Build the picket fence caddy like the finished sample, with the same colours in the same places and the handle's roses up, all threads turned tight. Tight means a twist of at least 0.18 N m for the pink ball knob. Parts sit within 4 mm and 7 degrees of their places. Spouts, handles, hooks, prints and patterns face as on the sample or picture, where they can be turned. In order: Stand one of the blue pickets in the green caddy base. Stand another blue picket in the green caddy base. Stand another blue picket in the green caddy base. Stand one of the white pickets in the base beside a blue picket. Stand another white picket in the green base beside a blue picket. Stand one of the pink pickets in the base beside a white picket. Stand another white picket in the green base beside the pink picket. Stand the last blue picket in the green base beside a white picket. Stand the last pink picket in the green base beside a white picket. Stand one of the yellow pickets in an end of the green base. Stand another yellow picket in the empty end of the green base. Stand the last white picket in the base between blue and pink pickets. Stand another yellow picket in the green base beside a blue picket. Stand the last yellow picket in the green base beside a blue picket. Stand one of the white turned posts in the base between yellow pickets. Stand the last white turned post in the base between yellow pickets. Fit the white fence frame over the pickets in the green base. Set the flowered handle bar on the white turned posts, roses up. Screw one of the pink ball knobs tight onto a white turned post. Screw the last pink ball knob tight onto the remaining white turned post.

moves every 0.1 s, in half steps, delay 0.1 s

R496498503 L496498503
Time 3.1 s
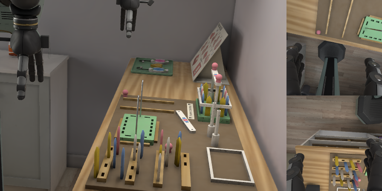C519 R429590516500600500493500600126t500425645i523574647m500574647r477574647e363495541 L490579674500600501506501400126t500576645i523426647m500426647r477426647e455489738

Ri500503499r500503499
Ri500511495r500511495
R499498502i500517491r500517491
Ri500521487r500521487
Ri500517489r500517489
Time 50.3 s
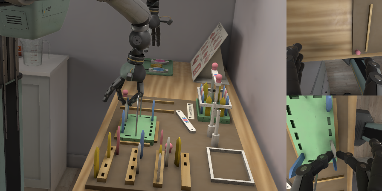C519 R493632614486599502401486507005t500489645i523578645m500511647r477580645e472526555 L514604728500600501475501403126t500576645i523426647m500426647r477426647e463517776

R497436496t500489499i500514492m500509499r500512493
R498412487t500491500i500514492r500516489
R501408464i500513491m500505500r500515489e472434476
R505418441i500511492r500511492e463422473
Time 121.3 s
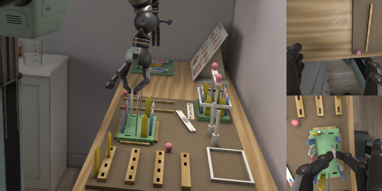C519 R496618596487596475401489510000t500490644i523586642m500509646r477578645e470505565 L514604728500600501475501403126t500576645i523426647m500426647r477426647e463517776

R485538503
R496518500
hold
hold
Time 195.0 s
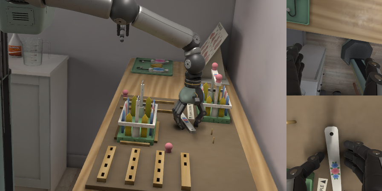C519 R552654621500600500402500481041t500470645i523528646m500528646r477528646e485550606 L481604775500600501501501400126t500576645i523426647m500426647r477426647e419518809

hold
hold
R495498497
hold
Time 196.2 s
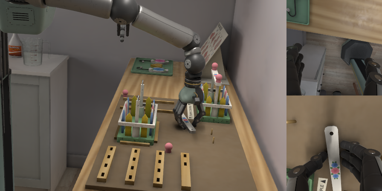C519 R552654621500600500402500481026t500477645i523521646m500520646r477522646e485549605 L481604776500600501501501400126t500576645i523426647m500426647r477426647e419518809

Rt500505500i500495500m500495500r500496500
Rt500499500i500501500m500501500r500496500
Rt500501500i500499500m500499500r500500501
Rt500508497i500497498m500496498r500498499
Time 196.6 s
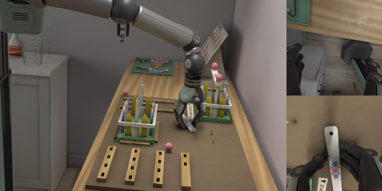C519 R552654621500600500402500481021t500479645i523518647m500518647r477518647e485549605 L481604776500600501501501400126t500576645i523426647m500426647r477426647e419518809

Rt500515495i500493498m500492498r500495498
Rt500519493i500491497m500490497r500492497
Rr500492497
Ri500491497m500490497
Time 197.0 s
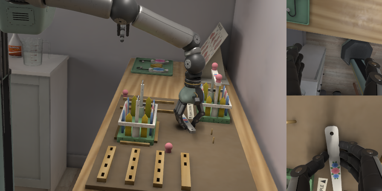C519 R552654621500600500402500481019t500481645i523518646m500518647r477518646e485549605 L481604775500600501501501400126t500576645i523426647m500426647r477426647e419518809

Rr500491497
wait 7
R495500497
hold
hold
R495498497
R495494497
R495480497
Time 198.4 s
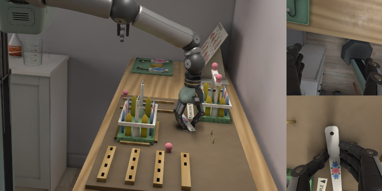C519 R552654621500600500402499481019t500481645i523518646m500518647r477518646e485549605 L481604776500600501501501400126t500576645i523426647m500426647r477426647e419518809

R496460498
R496430495
R488406493
R469400481500504500500
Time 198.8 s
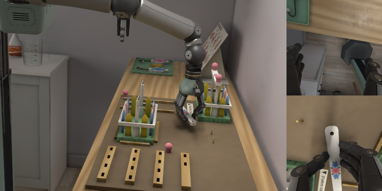C519 R552643621500600500402500481019t500481645i523518646m500518647r477518646e486543601 L481604776500600501501501400126t500576645i523426647m500426647r477426647e419518809

R451406468500508500500
R438414459502510501500
R431418455502512501500
R429424454501512503500e461442426
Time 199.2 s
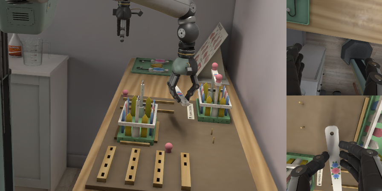C519 R541623614501600500401501487019t500481645i523518646m500518647r477518646e481528582 L481604775500600501501501400126t500576645i523426647m500426647r477426647e419518809

R428430453501512503500e454438431
R419452448501514503500e449462426
R410474444499516502500e443482421
R408490440499516502500e439480428
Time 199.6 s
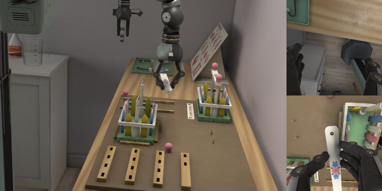C519 R525611604500600500400500497019t500481645i523518646m500518647r477518646e470516563 L481604776500600500501500400126t500576645i523426647m500426647r477426647e419518809

R413498443501516503500e440486435
R433500456501512503500
R458500472499508502500
R479500488
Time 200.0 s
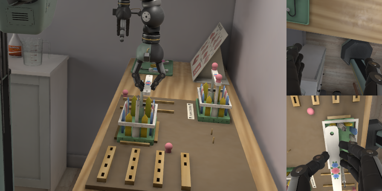C519 R509610593499600500400499507019t500481645i523518646m500518647r477518646e458514549 L481604775500600501501501400126t500576645i523426647m500426647r477426647e419518809

hold
hold
hold
hold
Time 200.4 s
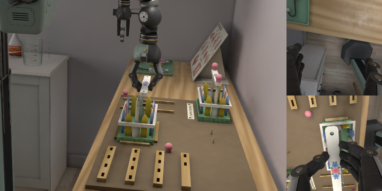C519 R507610592499600500400499508019t500481645i523517646m500518647r477518646e456514547 L481604775500600501501501400126t500576645i523426647m500426647r477426647e419517809

hold
hold
R500498500
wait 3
R496500500501500498500
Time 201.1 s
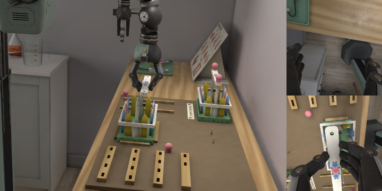C519 R508610593499600500400499508019t500481645i523518646m500518647r477518646e456514547 L481604775500600501501501400126t500576645i523426647m500426647r477426647e419518809

R491500500
R488500500
R487500502
R489500503
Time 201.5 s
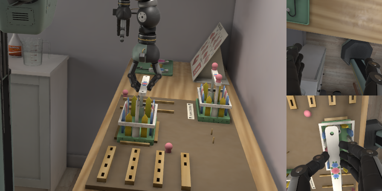C519 R506611593500600500400500508019t500481645i523518646m500518647r477518646e455515546 L481604775500600501501501400126t500576645i523426647m500426647r477426647e419518809

R489500503
R487500502
R486500504503500499500
R489500503
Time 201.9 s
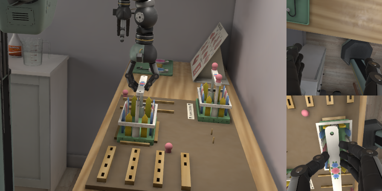C519 R504611594500600500400500508019t500481645i523517646m500518647r477518646e455515546 L481604775500600501501501400126t500576645i523426647m500426647r477426647e419518809

R493504501
R498508499
R498510499
R498510499
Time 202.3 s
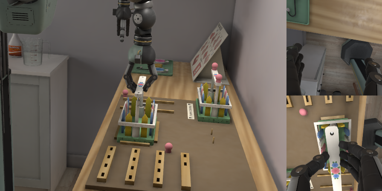C519 R503612594500600501400500508019t500481645i523517646m500518647r477518646e454516545 L481604775500600501501501400126t500576645i523426647m500426647r477426647e419518809

R498508499
R498508499
R496508498
R496510498
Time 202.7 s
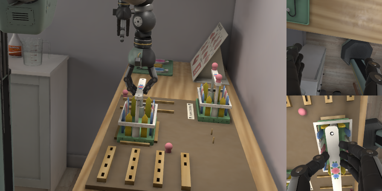C519 R503615594500600501400500508019t500481645i523517646m500518647r477518646e454517545 L481604775500600501501501400126t500576645i523426647m500426647r477426647e419518809

R498510499
R498506499
R498502499
hold
hold
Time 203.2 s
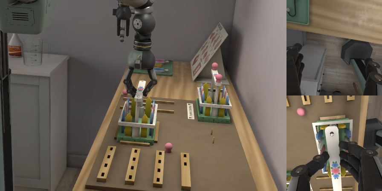C519 R503616594500600501400500508019t500481645i523517646m500517647r477518646e455518545 L481604775500600501501501400126t500576645i523426647m500426647r477426647e419518809

Rt500512496i500497500m500493498r500495499
Rt500497503i500518505m500508503r500509503
Rt500471506i500548503m500532505r500551502
Rt500458504i500573489m500543502r500577488
Rt500453499i500561483m500545497r500570480
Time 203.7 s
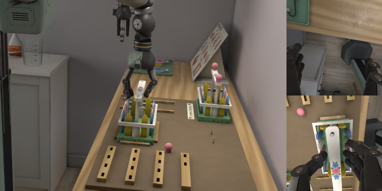C519 R503616594500600501400500508048t500469649i523546652m500535652r477545652e455518545 L481604775500600501501501400126t500576645i523426647m500426647r477426647e419518809

Rt500465495i500540480m500531495
Rt500477495i500519487m500517496r500516488
Rt500487496i500510492r500507494
Rt500494498i500506496
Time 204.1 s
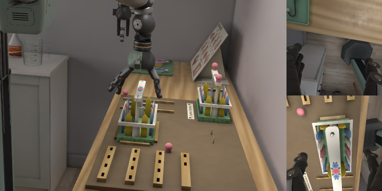C519 R503616594500600501400500508126t500429647i523599632m500572647r477600631e455518545 L481604775500600501501501400126t500576645i523426647m500426647r477426647e419518809

R498496499t500500498m500498499
R498492499t500505499m500494500
R499484497t500508499m500491500
R499474493t500510500m500490500
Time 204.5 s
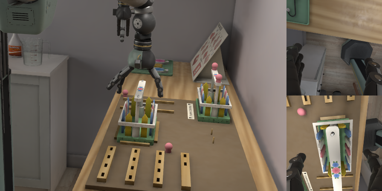C519 R503615594500600501400500508122t500430645i523603629m500569647r477602629e455518545 L481604775500600501501501400126t500576645i523426647m500426647r477426647e419518809

R501468482498498499500t500510500m500489500
R502470467t500508500m500490500
R508478456500496500500t500506499m500490499e484488491
R511490447500494500500t500506499m500489499
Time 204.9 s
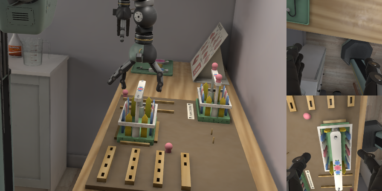C519 R504609589500600500400500507098t500440646i523603629m500556647r477602629e452516543 L481604775500600501501501400126t500576645i523426647m500426647r477426647e419518809

R517496445500494500500t500506500m500489500
R519498449500496500500t500507500m500489500
R525500454500494500500t500508500m500489500
R529502459500494500500t500509500m500488500
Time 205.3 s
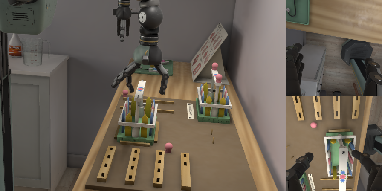C519 R509609578500600501400500503079t500446645i523603629m500543647r477602629e449515541 L481604775500600501501501400126t500576645i523426647m500426647r477426647e419518809

R535510465498494499500t500509500m500488500
R539520471498496499500t500509500m500495500
R539530476498496499500t500509500m500495500
R537536482500496500500t500509500m500496500
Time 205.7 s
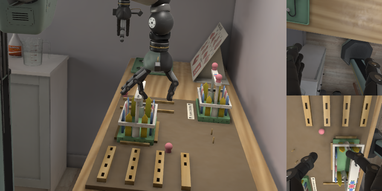C519 R517612571500600500400500499059t500456645i523603629m500532647r477602629e452517543 L481604775500600501501501400126t500576645i523426647m500426647r477426647e419518809

R536538485500496500500t500509500
R536540488498496499500t500510500m500498500
R534542489498496499500t500504499i500499501m500493499r500499501
R527546492t500501500i500500501m500499500r500501500
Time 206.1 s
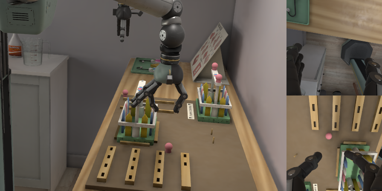C519 R526621568499600500400499495045t500466645i523603629m500529647r477602629e459520548 L481604775500600501501501400126t500576645i523426647m500426647r477426647e419518809

R517550494501498498500t500502500m500501500e520538513
R507554495t500503500
R501554498
R500554500i500501499e511540506
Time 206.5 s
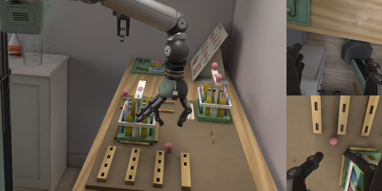C519 R529633567499600500400499494043t500468645i523602630m500528646r477602630e464527551 L481604775500600501501501400126t500576645i523426647m500426647r477426647e419518809

R498550499e509542505
R496540498t500501500
R497528501
R497516501
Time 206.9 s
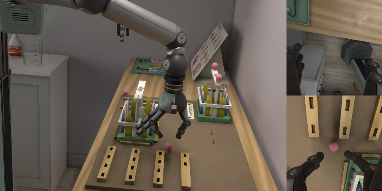C519 R529643567500600500400500494042t500469645i523601630m500528646r477602630e465535552 L481604775500600501501501400126t500576645i523426647m500426647r477426647e419518809

hold
R498500499
hold
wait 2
R496510498t500504500m500497500r500501499
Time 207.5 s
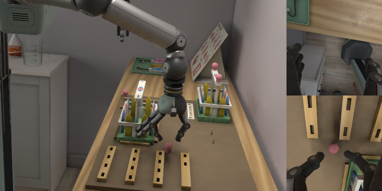C519 R530644567500600500400500494041t500469645i523601630m500528646r477602630e465536553 L481604775500600501501501400126t500576645i523426647m500426647r477426647e419518809

R496522498t500505500m500495500
R496528498t500505500
R498528499t500505500m500496500
R498522499t500505500m500496500
